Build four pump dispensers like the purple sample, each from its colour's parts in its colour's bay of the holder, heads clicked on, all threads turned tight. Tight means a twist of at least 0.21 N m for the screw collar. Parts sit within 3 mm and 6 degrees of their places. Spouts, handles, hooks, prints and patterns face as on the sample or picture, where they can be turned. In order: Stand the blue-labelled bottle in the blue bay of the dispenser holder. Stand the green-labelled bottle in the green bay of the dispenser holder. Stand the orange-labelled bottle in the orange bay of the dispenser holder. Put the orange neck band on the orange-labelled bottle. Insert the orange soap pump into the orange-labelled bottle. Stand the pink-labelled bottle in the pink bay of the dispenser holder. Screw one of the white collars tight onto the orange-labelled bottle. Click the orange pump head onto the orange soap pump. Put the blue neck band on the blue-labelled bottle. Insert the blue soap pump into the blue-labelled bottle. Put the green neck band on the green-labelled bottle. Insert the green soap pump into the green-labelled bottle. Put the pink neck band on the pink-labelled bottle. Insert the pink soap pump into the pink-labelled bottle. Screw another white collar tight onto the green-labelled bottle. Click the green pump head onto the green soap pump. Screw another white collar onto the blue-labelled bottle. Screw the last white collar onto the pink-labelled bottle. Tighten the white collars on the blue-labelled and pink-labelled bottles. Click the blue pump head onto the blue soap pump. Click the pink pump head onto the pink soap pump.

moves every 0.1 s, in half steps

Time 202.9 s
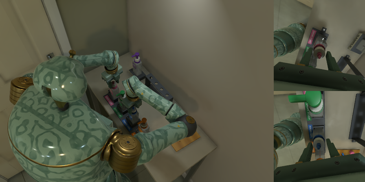C555 R492768408500600500571500570043e548721363 L463768450500600500571500570043e394730454

R498498499501456498500 L500498500500456500500
R498498499501412498500 L498498499500412500500e496484509
R500498500500394500500 L498498499500394500500
R500500500500394500500 L500500500500394500500
R498500499500394500500 L500500500500394500500
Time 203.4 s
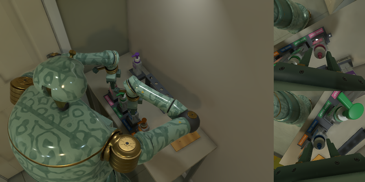C555 R492768408500600500499500600043e550714364 L463768450500600500499500600043e393726456

R498498499498394499500 L498498499500394500500
R500498500501394498500 L498498499500394500500e496482509
R500498500501396498500 L500498500500394500500
R499500497500396500500 L500500500500394500500
R498498499500392500500 L500498500500394500500
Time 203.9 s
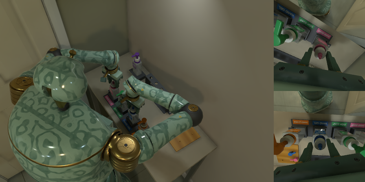C555 R492768408500600500417500555043e551705366 L463768450500600500416500555043e392720459

R498498499500394500500 L498500499500394500500
R498498499501394498500 L498498499500394500500e498482506
R500500500501392498500 L500498500500394500500
R500500500500394500500 L501498498500394500500
R500498500498394499500 L500500500500392500500
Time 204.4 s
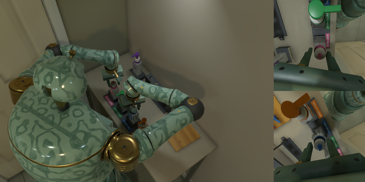C555 R492768408500600500408500461043e551696368 L463767450500600500408500461043e392714461

R500498500500394500500 L498500499500394500500
R498498499500394500500 L498498499500394500500
R498500499501394498500 L498498499500394500500e501484503
R498500499501394498500 L500498500500394500500
R498498499500394500500 L500500500500394500500
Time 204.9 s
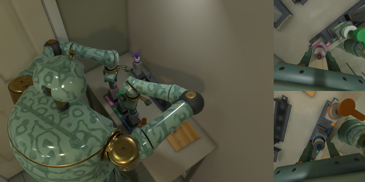C555 R492768408500600500481500402043e549688370 L463767450500600500481500402043e392708462

R500498500498392499500 L501500498500394500500
R500498500501394498500 L499498497500394500500
R498498499500396500500 L498498499500394500500
R499498497500402500500 L498498499500400500500
R500500500500438500500 L500498500500438500500
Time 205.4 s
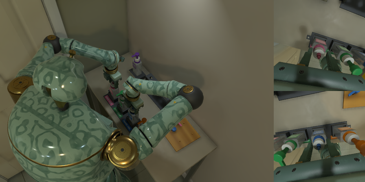C555 R492767408500600500567500426043e547681372 L463767450500600500567500426043e393702463

R500500500500476500500
hold
R498498499500500500476 L498500499500500500476
hold
hold
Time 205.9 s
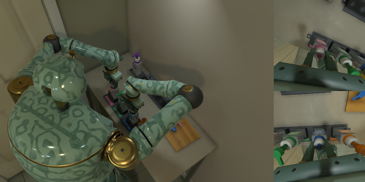C555 R492767408500600500571500429031e547681372 L463767450499600500570500429031e393701463

R501500498
R501500498500508500500 L501500498500508500500
R500500500500548500500 L501500498500546500500e496518499
R500500500500588500500 L501500498500588500500
R501500498500610500500 L500500500498610499500
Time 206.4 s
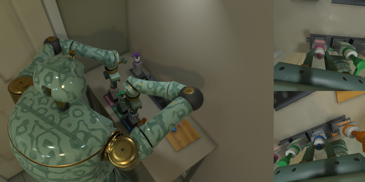C555 R492767408500600500534500406031e547683372 L463767450499600500534500406031e393704463

R501500498500612500500 L500500500498614499500
R501500498500614500500 L501500498501614498500
R501500498500614500500 L501500498501614498500
R501500498500612500500 L501500498500612500500
R500500500499614502500 L500500500500612500500
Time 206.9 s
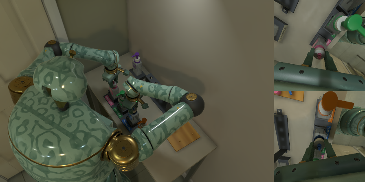C555 R492768408500600500445500417031e550691370 L463768450500600500445499417031e392710462

R500500500499614502500 L500500500501614498500e496530492
R501500498500612500500 L500500500501612498500
R501502498500614500500 L500500500501614498500
R500502500500614500500 L501500498501614498500
R500500500500614500500 L501500498501614498500
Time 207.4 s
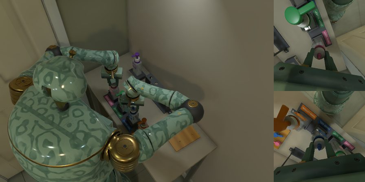C555 R492768408500600500401500517031e551700368 L463768450500600500401500517031e392716460

R503500499500612500500 L500500500501612498500
R503502499500612500500 L502500501500614500500e501530488
R500502500500612500500 L503500499500614500500
R500500500500614500500 L501500498501612498500
R500500500500614500500 L501500498499612497500
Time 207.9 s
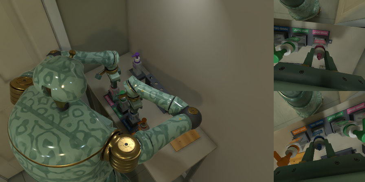C555 R492768408499600500465500594031e551709365 L463768450499600501464499593031e393722458

R501502498500614500500 L501500498498614499500
R501502498500612500500 L501500498498614499500
R501502498500612500500 L501500498498612499500e503532485
R500502500500604500500 L501500498500604500500
R500502500500568500500 L501500498500568500500
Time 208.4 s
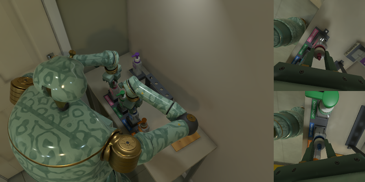C555 R492768408499600500558500581031e549719363 L463768450500600500558500581031e393729455

hold
L499500497498504499500
R500500500501500498500
hold
hold
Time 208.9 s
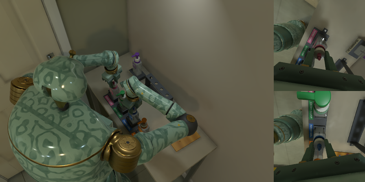C555 R492768408500600500562500578031e548720363 L463768450500600500562500579031e393730454

R503500499501498498512 L501500498500500500512
hold
R500500500
R498500499500500500500
R498500499500492500500 L498498499500492500500
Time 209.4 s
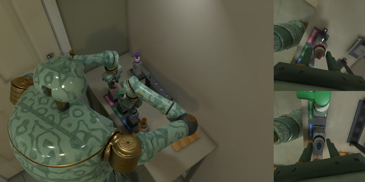C555 R492768408500600500562500579043e548720363 L463768450500600500562500579043e393730454

R498500499500456500500 L498498499500456500500
R500498500500418500500 L500500500500418500500
R500498500500398500500 L499500502500398500500e496480509
R498498499500394500500 L500498500498394499500
R498498499501394498500 L500498500500394500500
